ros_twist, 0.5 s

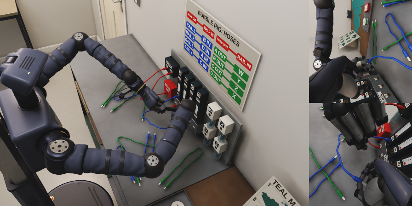R 599 -207 105, -26 -15 -95, 47 84 -26, 0, tips 19 36 106, 19 56 108, 7 45 63, -10 43 56, -22 42 51. L 591 -114 184, 70 -22 -68, 30 95 0, 11, tips 15 -28 124, 15 -65 125, 7 -43 74, -10 -41 66, -21 -39 60. Base. Camera 49 -873 1157, 39 59 -71, 84 -55 0

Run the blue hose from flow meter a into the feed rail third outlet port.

right_twist: {linear: {x: 0.006, y: 0.020, z: 0.000}, angular: {x: 0.00, y: 0.01, z: 0.03}}
right_gripper: {position: 0.000}
right_thumb: {thumb_x: 0.000, thumb_y: 0.000, thumb_z: 0.000}
right_index: {index_x: 0.000, index_y: 0.000, index_z: 0.000}
right_middle: {middle_x: 0.000, middle_y: 0.000, middle_z: 0.000}
right_ring: {ring_x: 0.000, ring_y: 0.000, ring_z: 0.000}
right_little: {little_x: 0.000, little_y: 0.000, little_z: 0.000}
left_twist: {linear: {x: 0.003, y: 0.019, z: -0.001}, angular: {x: 0.00, y: 0.00, z: 0.03}}
left_gripper: {position: 0.011}
left_thumb: {thumb_x: 0.000, thumb_y: 0.000, thumb_z: 0.000}
left_index: {index_x: 0.000, index_y: 0.000, index_z: 0.000}
left_middle: {middle_x: 0.000, middle_y: 0.000, middle_z: 0.000}
left_ring: {ring_x: 0.000, ring_y: 0.000, ring_z: 0.000}
left_little: {little_x: 0.000, little_y: 0.000, little_z: 0.000}
cmd_vel: {linear: {x: 0.000, y: 0.000}, angular: {z: 0.000}}
